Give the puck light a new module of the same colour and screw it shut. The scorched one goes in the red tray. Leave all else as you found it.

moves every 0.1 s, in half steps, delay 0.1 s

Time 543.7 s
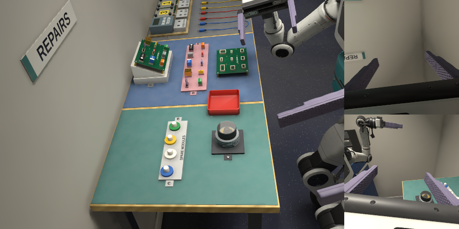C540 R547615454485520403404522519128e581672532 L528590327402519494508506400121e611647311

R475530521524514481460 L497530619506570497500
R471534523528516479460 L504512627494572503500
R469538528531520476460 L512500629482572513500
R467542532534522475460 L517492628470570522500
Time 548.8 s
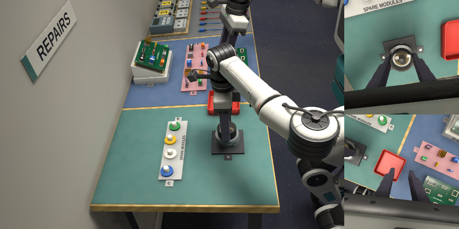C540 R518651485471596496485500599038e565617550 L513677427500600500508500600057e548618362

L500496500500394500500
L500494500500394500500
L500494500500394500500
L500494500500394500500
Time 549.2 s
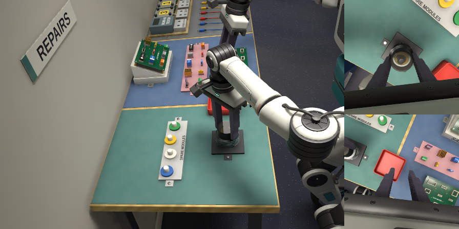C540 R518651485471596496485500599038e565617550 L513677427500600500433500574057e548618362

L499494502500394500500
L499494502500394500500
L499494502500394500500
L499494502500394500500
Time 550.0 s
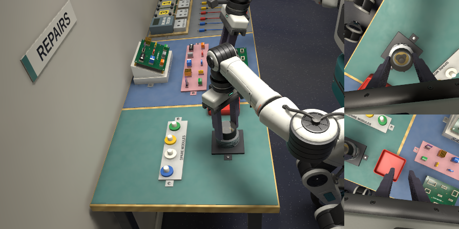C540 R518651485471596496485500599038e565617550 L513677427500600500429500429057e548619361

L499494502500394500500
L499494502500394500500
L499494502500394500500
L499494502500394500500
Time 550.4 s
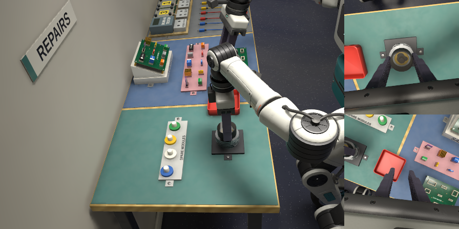C540 R518651485471596496485500599038e565617550 L513677427500600500503500400057e548619362

L500494500500394500500
L500494500500394500500
L500494500500394500500
L500494500500396500500
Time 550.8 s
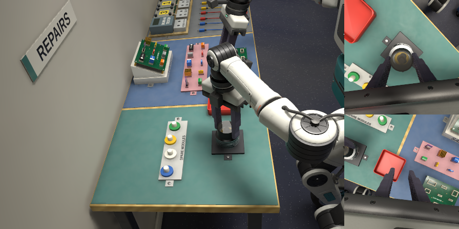C540 R518651485471596496485500599038e565617550 L513677427500600500575500434057e548620362

L500494500500396500500
L500494500500402500500
L500494500500438500500
hold
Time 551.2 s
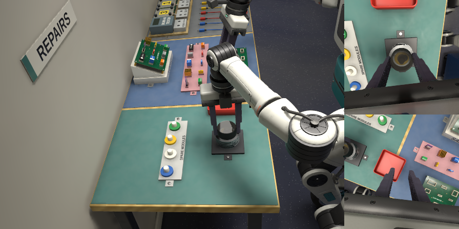C540 R518651485471596496485500599038e565617550 L513677427500600500600500507057e548621362

hold
hold
L500500500
hold
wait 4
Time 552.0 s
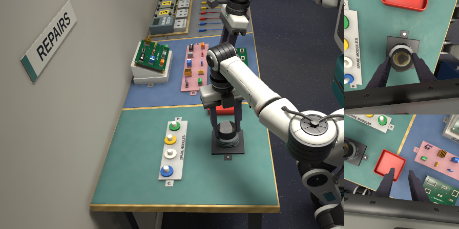C540 R518651485471596496485500599038e565617550 L513677427500600500599500516057e548621362

hold
hold
L500500500500500500511
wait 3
L500500500500510500500
L500498500500550500500
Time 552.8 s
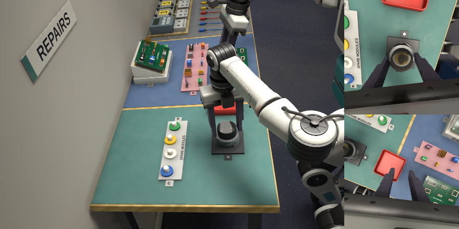C540 R518651485471596496485500599038e565617550 L513677427500600500599500516068e548621362

L500496500500588500500
L500498500500602500500
L500502500500606500500
L500502500500606500500
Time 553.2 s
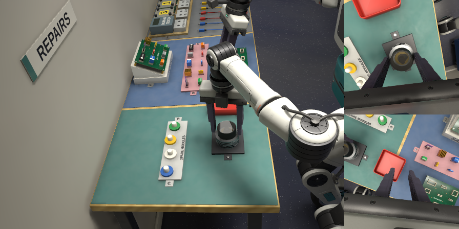C540 R518651485471596496485500599038e565617550 L513676428500600500592500460068e548620362

L500500500500606500500
L500500500500606500500
L500502500500606500500
L500502500500606500500
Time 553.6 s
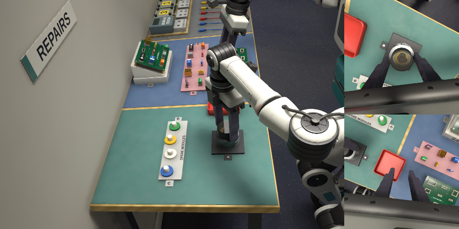C540 R518651485471596496485500599038e565617550 L513676427500600500534500406068e548619362

L500500500500606500500
L500498500500606500500
L500500500500606500500
L500500500500606500500
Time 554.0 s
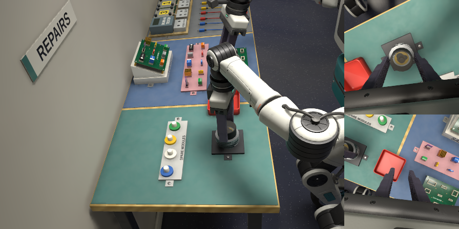C540 R518651485471596496485500599038e565617550 L513677427500600500454500411068e548619362

L500500500500606500500
L500500500500606500500
L500500500500606500500
L500500500500606500500
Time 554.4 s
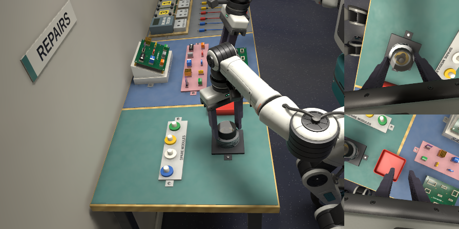C540 R518651485471596496485500599038e565617550 L513677428500600500404500473068e548619362

L500500500500606500500
L500500500500604500500
L500500500500604500500
L500500500498606499500
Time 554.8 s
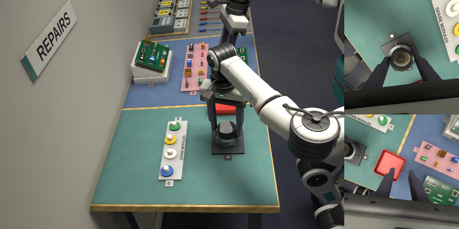C540 R518651485471596496485500599038e565617550 L513677428500600500414499551068e548618361

L500500500498606499500
L500500500500606500500
L500500500500606500500
L500500500500606500500
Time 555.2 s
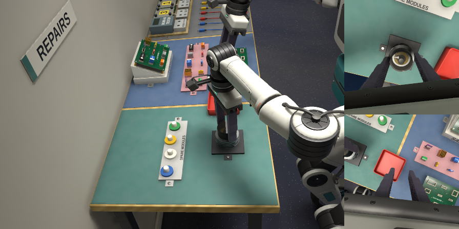C540 R518651485471596496485500599038e565617550 L513677428500600500479500598068e548618362

L500500500500606500500
L500500500500606500500
L500500500500596500500
L500500500500556500500
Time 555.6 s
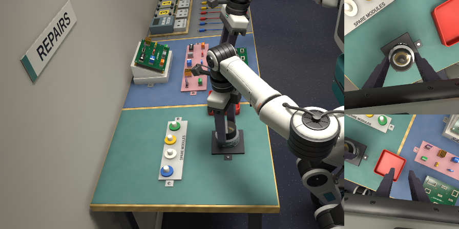C540 R518651485471596496485500599038e565617550 L513677427500600500557500582068e548618361

hold
L500500500500502500500
hold
hold
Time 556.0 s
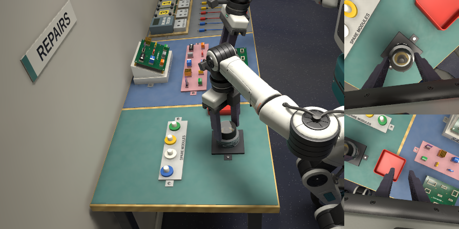C540 R518651485471596496485500599038e565617550 L513677428500600500576500566068e548618361

L500500500500500500460
L500500500500500500460
L500500500500500500460
hold
L500500500500500500460
L500500500500500500490
L500500500500490500490
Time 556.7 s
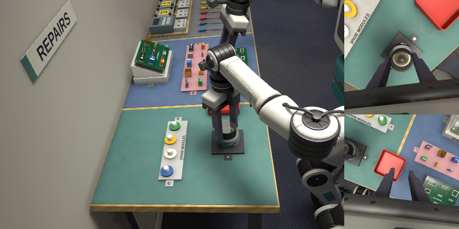C540 R518651485471596496485500599038e565617550 L513677427500600500576500565057e548618361

L500498500500450500490
L500498500500410500500
L500498500500396500500
L500496500500394500500
